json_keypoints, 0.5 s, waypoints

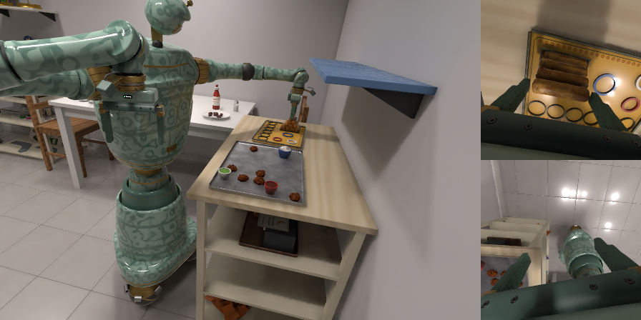R 363 -326 220, 0 0 -100, -82 -58 0, 110. L 457 656 98, -1 -1 -100, 21 -98 0, 101. Base. Camera 852 -699 460, -42 80 -44, 86 50 8
{"right": {"points": [363.0, -325.3, 340.3, 415.5, -287.9, 220.0, 309.6, -363.2, 220.5]}, "left": {"points": [457.7, 656.4, 218.0, 469.6, 596.4, 98.2, 443.6, 715.0, 97.8]}, "base": [0.0, 0.0, 0.000]}

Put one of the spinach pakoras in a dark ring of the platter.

{"right": {"points": [363.0, -325.5, 340.2, 415.5, -288.1, 219.9, 309.6, -363.4, 220.5]}, "left": {"points": [438.3, 593.5, 250.6, 444.6, 553.4, 130.5, 430.3, 633.5, 130.6]}, "base": [0.0, 0.1, 0.000]}
